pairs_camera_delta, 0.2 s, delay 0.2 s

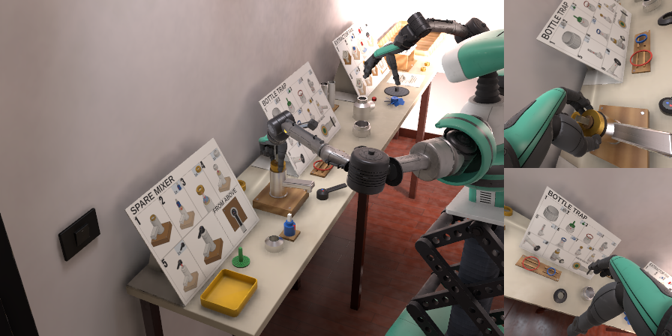R 437 -303 1939, 3 86 51, -78 -30 55, 96, tips 15 -12 123, 21 106 124, 4 106 125, -13 107 122, -28 104 102. L 82 -13 1826, 3 86 50, 19 49 -85, 42, tips 17 -20 124, 24 -77 125, 6 -76 125, -10 -40 59, -21 -40 53. Camera 1071, -3 -86 -51

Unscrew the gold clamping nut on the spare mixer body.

R: position x=-1 y=+1 z=+0 rotation rx=+0.0 ry=+0.1 rz=+0.0 | L: position x=-1 y=+0 z=-2 rotation rx=-1.3 ry=-38.1 rz=-22.9 grip=-15 thumb thumb_x=-2 thumb_y=-12 thumb_z=-3 index index_x=-1 index_y=+5 index_z=+0 middle middle_x=+0 middle_y=+9 middle_z=-2 ring ring_x=-1 ring_y=-2 ring_z=-2 little little_x=+0 little_y=-1 little_z=-1
